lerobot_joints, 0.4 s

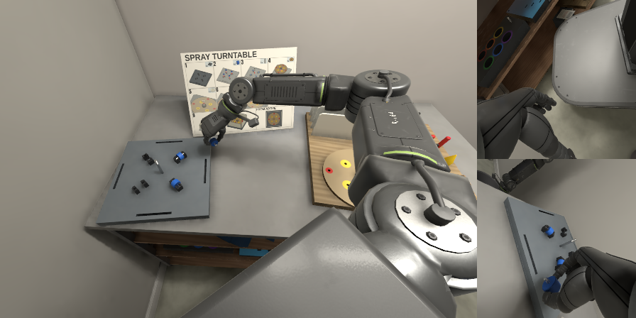R joints 83 59 -94 98 110 -48 -65, 527 -201 919, 25 -1 -97, 2 100 0, 12, tips 14 22 104, 13 55 105, 5 37 53, -9 36 47, -18 35 43. L joints 13 36 -106 62 -12 -19 64, 110 257 432, -30 35 -89, -57 68 47, 81, tips 13 10 103, 18 -89 104, 3 -90 105, -11 -90 102, -24 -88 86. Torso joints 711. Base. Head -32 52. Camera 116 -41 1374, 52 -33 -79, -53 -85 0
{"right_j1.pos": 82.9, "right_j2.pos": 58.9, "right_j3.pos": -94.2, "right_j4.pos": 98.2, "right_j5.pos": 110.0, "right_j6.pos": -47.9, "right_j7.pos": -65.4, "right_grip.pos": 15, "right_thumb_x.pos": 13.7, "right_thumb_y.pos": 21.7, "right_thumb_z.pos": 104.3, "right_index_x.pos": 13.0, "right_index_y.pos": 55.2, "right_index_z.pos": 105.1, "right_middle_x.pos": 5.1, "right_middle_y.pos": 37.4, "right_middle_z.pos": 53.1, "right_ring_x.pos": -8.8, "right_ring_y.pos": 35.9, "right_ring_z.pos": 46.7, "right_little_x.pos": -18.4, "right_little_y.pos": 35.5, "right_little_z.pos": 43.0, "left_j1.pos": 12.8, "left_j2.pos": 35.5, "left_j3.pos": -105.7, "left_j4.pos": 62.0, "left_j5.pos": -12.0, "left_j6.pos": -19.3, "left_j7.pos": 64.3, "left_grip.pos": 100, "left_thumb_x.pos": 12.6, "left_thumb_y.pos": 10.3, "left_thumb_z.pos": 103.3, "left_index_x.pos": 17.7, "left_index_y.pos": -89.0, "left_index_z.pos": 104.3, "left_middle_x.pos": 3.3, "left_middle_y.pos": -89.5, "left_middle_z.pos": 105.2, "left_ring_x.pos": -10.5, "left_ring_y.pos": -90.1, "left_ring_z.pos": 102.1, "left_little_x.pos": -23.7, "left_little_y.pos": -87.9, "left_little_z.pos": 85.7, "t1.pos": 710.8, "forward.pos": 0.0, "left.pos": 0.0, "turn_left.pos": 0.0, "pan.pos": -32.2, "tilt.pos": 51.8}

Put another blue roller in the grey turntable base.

{"right_j1.pos": 81.6, "right_j2.pos": 35.8, "right_j3.pos": -91.3, "right_j4.pos": 77.8, "right_j5.pos": 113.4, "right_j6.pos": -52.5, "right_j7.pos": -72.6, "right_grip.pos": 0, "right_thumb_x.pos": 14.9, "right_thumb_y.pos": 34.4, "right_thumb_z.pos": 101.2, "right_index_x.pos": 14.1, "right_index_y.pos": 44.5, "right_index_z.pos": 101.8, "right_middle_x.pos": 5.1, "right_middle_y.pos": 36.9, "right_middle_z.pos": 53.4, "right_ring_x.pos": -9.0, "right_ring_y.pos": 35.2, "right_ring_z.pos": 47.0, "right_little_x.pos": -18.0, "right_little_y.pos": 35.0, "right_little_z.pos": 43.0, "left_j1.pos": 12.7, "left_j2.pos": 35.4, "left_j3.pos": -105.6, "left_j4.pos": 61.8, "left_j5.pos": -12.2, "left_j6.pos": -19.2, "left_j7.pos": 64.4, "left_grip.pos": 100, "left_thumb_x.pos": 12.6, "left_thumb_y.pos": 10.3, "left_thumb_z.pos": 103.3, "left_index_x.pos": 17.7, "left_index_y.pos": -89.0, "left_index_z.pos": 104.3, "left_middle_x.pos": 3.3, "left_middle_y.pos": -89.5, "left_middle_z.pos": 105.2, "left_ring_x.pos": -10.5, "left_ring_y.pos": -90.1, "left_ring_z.pos": 102.1, "left_little_x.pos": -23.7, "left_little_y.pos": -87.9, "left_little_z.pos": 85.7, "t1.pos": 711.4, "forward.pos": 0.0, "left.pos": -0.1, "turn_left.pos": 0.0, "pan.pos": -32.2, "tilt.pos": 51.8}
